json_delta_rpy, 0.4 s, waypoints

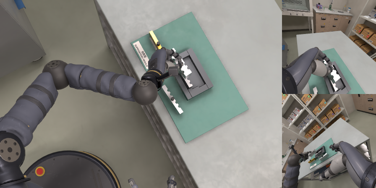R 431 43 260, 14 94 -32, 94 -23 -26, 96, tips 15 -12 123, 21 106 124, 4 106 125, -13 107 122, -28 104 102. L 627 380 152, 70 -6 -71, 3 -99 11, 0, tips 15 -36 124, 16 -57 126, 7 -44 64, -10 -41 57, -22 -41 52. Camera 424 111 1327, 4 17 -99, 96 -28 0

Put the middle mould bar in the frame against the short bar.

{"right": {"position": {"x": -0.6, "y": -0.2, "z": 0.6}}, "left": {"position": {"x": 40.0, "y": -23.5, "z": -9.6}, "rotation": {"roll": -3.1, "pitch": 0.3, "yaw": -4.0}, "thumb": {"thumb_x": 1.9, "thumb_y": -13.0, "thumb_z": -4.5}, "index": {"index_x": 2.3, "index_y": 13.8, "index_z": -5.2}, "middle": {"middle_x": 0.0, "middle_y": -1.0, "middle_z": -1.3}, "ring": {"ring_x": 0.0, "ring_y": -1.1, "ring_z": -1.2}, "little": {"little_x": 0.0, "little_y": -1.1, "little_z": -1.2}}}
